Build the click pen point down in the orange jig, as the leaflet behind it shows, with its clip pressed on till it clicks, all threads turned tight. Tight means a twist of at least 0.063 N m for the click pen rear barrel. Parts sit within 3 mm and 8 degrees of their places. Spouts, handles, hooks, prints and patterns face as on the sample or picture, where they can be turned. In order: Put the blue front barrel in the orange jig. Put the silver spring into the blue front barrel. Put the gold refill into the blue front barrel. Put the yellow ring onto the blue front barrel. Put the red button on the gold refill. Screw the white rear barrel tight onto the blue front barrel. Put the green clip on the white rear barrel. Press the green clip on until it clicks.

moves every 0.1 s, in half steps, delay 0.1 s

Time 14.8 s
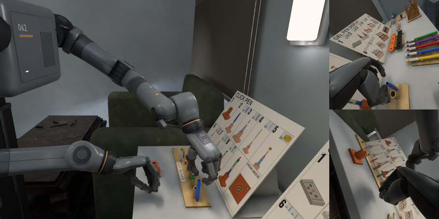C518 R491600389555582487575458552000t517540623i524552625m506550624r487551621e364561356 L528593389500600500436500577012t517474607i526434609m506456575r487460567e457531477

L500504502
L498518502
L496532503
L498538500
L500536500e497506490
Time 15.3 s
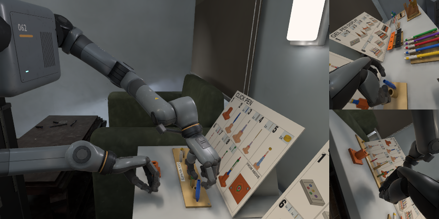C518 R491600389555582487575458552000t517540624i524552625m506550624r487551621e364561356 L528598390500600500436500577012t517474607i526434609m506456575r487460567e457532477

L500522500e499500496
hold
Rt500503499i500498499
R500500500
Lt500497500i500503500
Lt500496500i500505500
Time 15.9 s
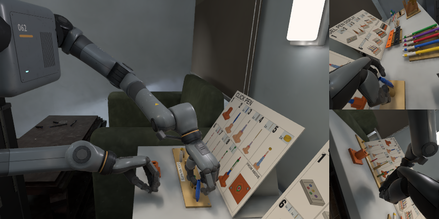C518 R491600389555582487575458552000t516541623i524552625m506550624r487551621e364561356 L527602390500600500436500577012t517474607i526434609m506456575r487460567e456533475

Lt500496500i500505500
Li500505500
Rt501503499i500497499 Lt500498500i500505500
Lt500498500i500505500
Lt500498500i500505500
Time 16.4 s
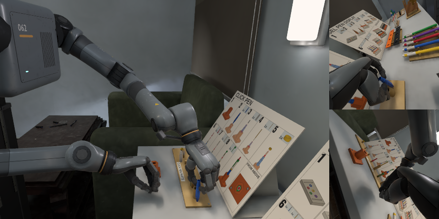C518 R491600389555582487575458552000t516541623i524552625m506550624r487551621e364561356 L528602390500600500436500577003t517469607i525442609m506456575r487460567e456533475

Lt500499500i500501500
Lt500499499i500502498m500500499r500500499
Lt501497498i500503497m500500497r500500497
Lt501495498i500505497
Lm500500497r500500497
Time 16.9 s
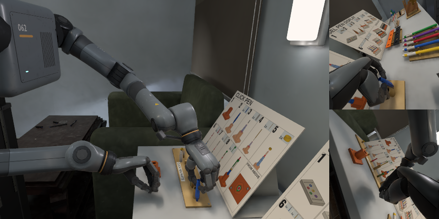C518 R491601389555582487575458552000t517541623i524552625m506550624r487551621e364561355 L528602390500600500436500577001t517468607i525444608m506456573r487460565e456533475

L500496500t501494498i500506498m500500497r500500497
Ri500498499 L500480500m500500497r500500497
L500464500m500500497r500500497
L498458500m500500497r500500497
L495458505
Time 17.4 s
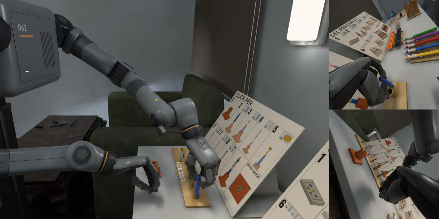C518 R491601389555582487575458552000t517541623i524552625m506550624r487551621e364561355 L528597390500600500436500577000t517467607i525445609m506456569r487459561e457532477

L479464523m500500497r500499497
L459472542
R500498500500500498500 L444484562m500500497
L435490572500502500500m500499498r500499499
L432496574
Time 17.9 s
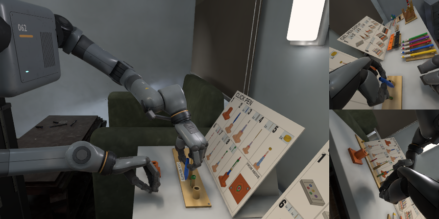C518 R491600389556582487574458552000t517541623i524552625m506550624r487551621e364561356 L518589400501600500436501577000t517467607i525445609m506456564r487458557e454533491

R500500500 L430496574500502502500
L432496574e453492585
L434498574
L437502569500502502500
L446506558
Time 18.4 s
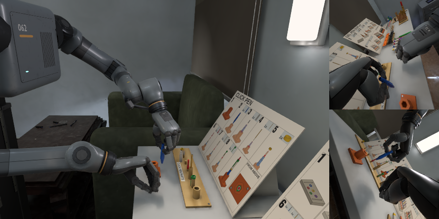C518 R491600389556582487574458552000t517541623i524552625m506550624r487551621e364561356 L499588420501600500437501577001t517467607i525445609m506455564r486458557e441533515

R500500500 L465518537
L486526516
Ri500497499 L496518503
hold
L500502500
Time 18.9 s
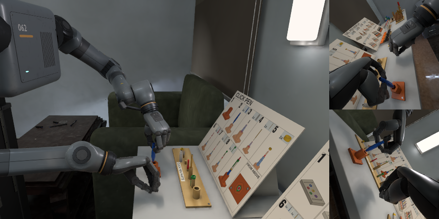C518 R491600389556582487574458552000t517541623i524552625m506550624r487551621e364561356 L493591427500600500437500578001t517467607i525445609m506455564r486458557e433532523

hold
hold
hold
L500502500500496498500
L502504500499492496500
L502508500497492496500
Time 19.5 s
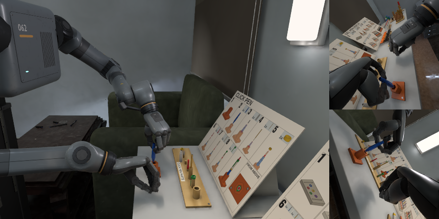C518 R491600389556582487574458552000t517541623i524552625m506550624r487551621e364561356 L493592427500600500436501577001t517467607i525445609m506455564r486458557e432533523

L502514502497496496500
L500518502500498498500
L500518500
L500516498
L500512500
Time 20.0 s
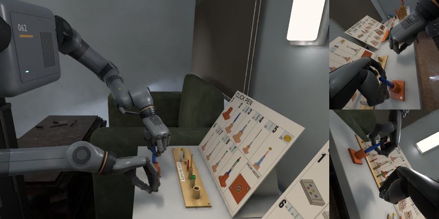C518 R491600389556582487574458552000t517541623i524552625m506550624r487551621e364561356 L494596427503600499433503574001t517467607i525445609m506455564r486458557e430536522

L500506500
hold
hold
L500508500
L500514500500500498500
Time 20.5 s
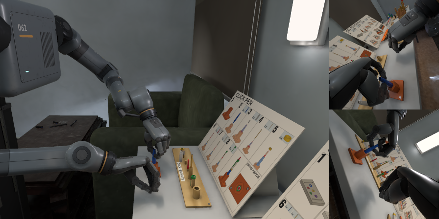C518 R491600389556582487574458552000t517541623i524552625m506550624r487551621e364561356 L494597427503600499433503574001t517467607i525445609m506455564r486458557e430537521

L500518500
Rt500502499 L500516500
L500510500
L500502500
hold
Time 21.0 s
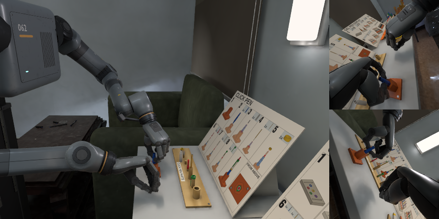C518 R491600389556582487574458552000t516540623i524552624m506550624r487551621e364561356 L494601427504600499433503574001t517467607i525445609m506455564r486458557e429539521

hold
Lt501496499i500504498
Lt500499499i500502499
Rt501503499 Lt500501500i500499500
Lt500501500
Lt500502500i500498500
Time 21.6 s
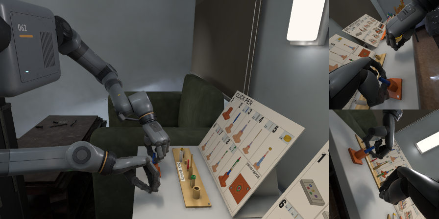C518 R491600389556582487574458552000t516540623i524552624m506550624r487551621e364561356 L494601427504600499433503574002t517468607i525445609m506455564r486458557e429539521

Lt500502500i500497500
Lt500503500i500497500
Lt500502500i500495500m500501503r500501502
Lt500499500m500501507r500501505
Lm500501507r500502506
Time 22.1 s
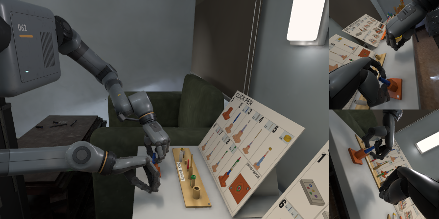C518 R491600389556582487574458552000t516541623i524552624m506550624r487551621e364561356 L494601427504600499433503574007t516472607i525440609m506455564r487458557e429539521

Lt501498501m500500506r500501506
Lm500500504r500501505
L500496500m500500503
L500478500m500500502r500500502
L502460502
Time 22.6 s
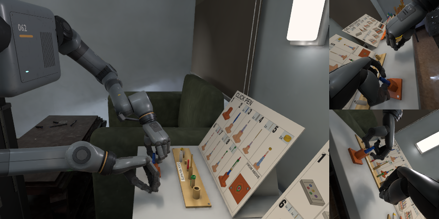C518 R491600389556582487574458552000t516541623i524552624m506550624r487551621e364561356 L494601427504600499433503574006t517470608i525438609m506456574r487460566e429539521

L518460516500504500500
L537472535500508502500
L556494551500512502500
L567512561500514502500
L572520565502514502500
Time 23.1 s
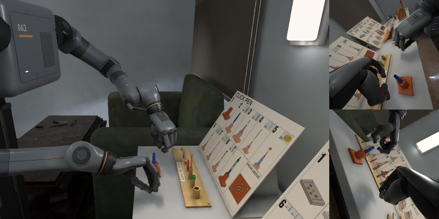C518 R491600389556582487574458552000t516541623i524552624m506550624r487551621e364561356 L501593434503600499438503578006t517469608i525438609m506456574r487460566e433530525

L574520564502514502500
L569520561500514502500
L562522556500512502500
L542526539502508502500
L519528518
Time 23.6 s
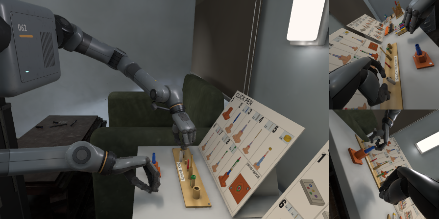C518 R491600389556582487574458552000t516541623i524552624m506550624r487551621e364561356 L520599451500600499448501586006t517469608i525438609m506456574r487460566e442520523

L505518505500502500500
hold
L500500500
hold
L500502500
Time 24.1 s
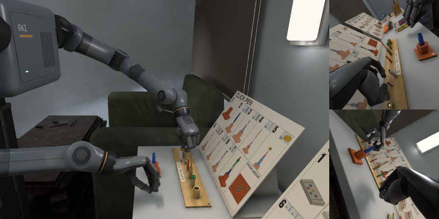C518 R491600389556582487574458552000t516541623i524552624m506550624r487551621e364561356 L522603453500600500450500587006t517469608i525438609m506456574r487460566e444521521

L498510498
L498518500
L498522500
L500520500
L500512500
